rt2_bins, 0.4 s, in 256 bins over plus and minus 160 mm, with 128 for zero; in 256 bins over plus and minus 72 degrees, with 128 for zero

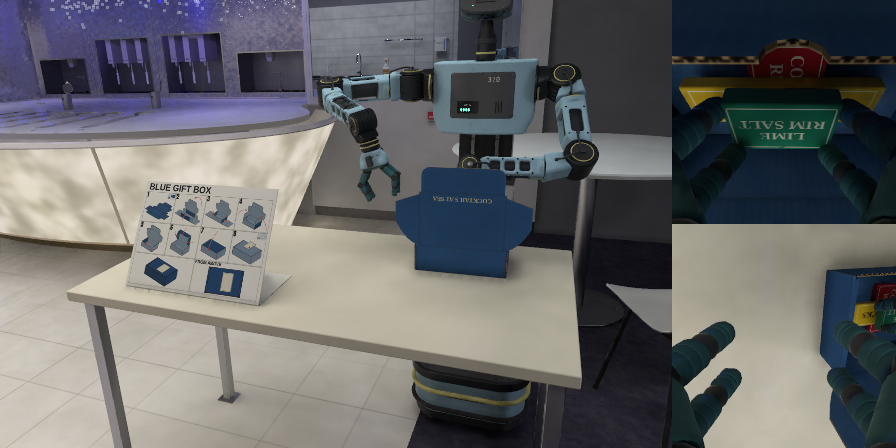R 400 -247 186, -1 26 -96, -2 96 26, 63, tips 19 -40 131, 19 40 131, -19 40 131, -19 -40 131. L 429 -1 62, 41 1 -91, -2 100 0, 69, tips 18 41 131, 19 -44 131, -19 -35 131, -19 33 131. Base. Camera 1896 192 612, -88 -35 -32, -36 93 -4

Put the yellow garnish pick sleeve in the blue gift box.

0 128 128 128 128 128 128 109 128 128 128 128 128 128 128 128 128 128 128 128 127 128 128 128 128 128 132 128 128 128 128 128 128 128 128 128 128 128 128 128 128 128
